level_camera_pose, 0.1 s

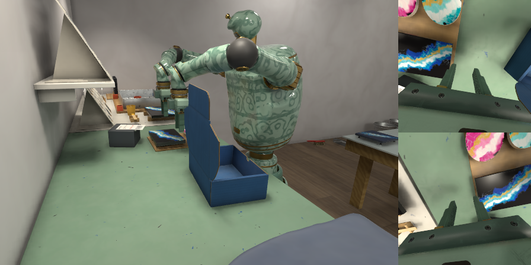R -166 281 1206, 2 100 0, 35 0 -94, 40. L -74 282 963, 0 100 0, 36 0 -93, 40. Base. Camera 391, 1 30 95, 100 -2 0
R459570551502600500535500406040 L482570491500600500536500407040 B500500500

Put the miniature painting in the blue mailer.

R453573550501600500535500406040 L476573489499600500536500407040
